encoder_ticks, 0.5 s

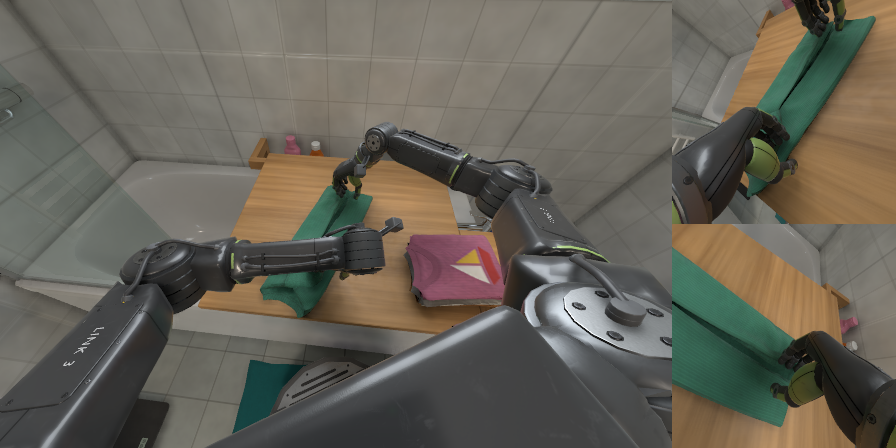R joints 64 46 -68 76 80 -61 -19, 570 -266 798, -11 -12 -99, 72 67 -16, 32, tips 15 23 124, 21 70 126, 4 70 125, -12 71 122, -28 73 110. L joints 68 -10 -94 98 42 -109 120, 340 -130 804, -10 -3 -99, -95 -29 10, 32, tips 15 -24 124, 21 -70 125, 4 -70 125, -13 -70 122, -27 -72 110. Torso joints 366. Base. Head -22 52. Camera 92 -31 1328, 57 -23 -79, -37 -93 0
2772,2572,1274,2907,2958,1356,1831,32,15,23,124,21,70,126,4,70,125,-12,71,122,-28,73,110,2818,1936,973,3158,2521,803,3410,32,15,-24,124,21,-70,125,4,-70,125,-13,-70,122,-27,-72,110,366,0,0,2048,1799,2639

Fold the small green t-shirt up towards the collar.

2771,2630,1264,2989,2925,1391,1950,32,15,23,125,21,70,126,4,71,125,-12,71,122,-28,73,110,2845,1911,965,3157,2531,809,3394,31,15,-23,124,21,-70,125,4,-70,125,-13,-70,122,-27,-73,110,367,0,0,2048,1799,2639
